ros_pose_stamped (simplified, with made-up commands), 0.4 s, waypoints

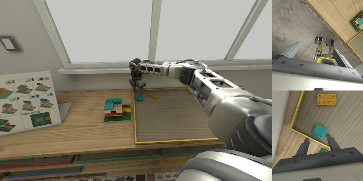R 549 -347 73, 2 -11 -99, -98 -19 0, 58. L 338 221 397, 0 0 -100, 0 -100 0, 110. Base. Head -33 35. Camera 114 -48 458, 69 -45 -57, -54 -84 0
right_pose: {position: {x: 0.5489, y: -0.3471, z: 0.0728}, orientation: {x: 0.771, y: -0.634, z: 0.046, w: 0.037}}
right_gripper: {position: 0.0583}
left_pose: {position: {x: 0.3378, y: 0.2208, z: 0.3971}, orientation: {x: -1.000, y: 0.000, z: -0.001, w: 0.000}}
left_gripper: {position: 0.1100}
base: {forward: 0.0000, left: 0.0000, turn_left: 0.000}
head: {pan: -0.576, tilt: 0.610}

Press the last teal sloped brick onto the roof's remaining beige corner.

right_pose: {position: {x: 0.5483, y: -0.3461, z: 0.0647}, orientation: {x: 0.595, y: -0.804, z: 0.012, w: 0.015}}
left_pose: {position: {x: 0.3378, y: 0.2209, z: 0.3971}, orientation: {x: -1.000, y: 0.000, z: -0.001, w: 0.000}}
